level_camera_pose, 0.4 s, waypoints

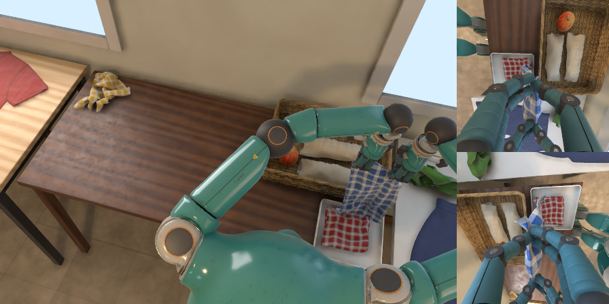R 505 965 621, -7 99 13, -28 10 -96, 0, tips 0 -8 145, 12 5 146, -12 4 146. L 398 949 648, -8 99 13, 29 -10 95, 0, tips 0 7 146, 12 -5 147, -12 -5 147. Base. Camera 2050, 1 81 58, 100 -2 0
R626741405493599513472510404000t500500500i500500500m500500500 L600737412492599513529490595000t500500500i500500500m500500500 B500500500

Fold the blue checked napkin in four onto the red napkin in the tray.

R626741405490599513472510405000t500504498i500497499m500496498 L599737412490598514530490595000t500493497i500506497m500506497
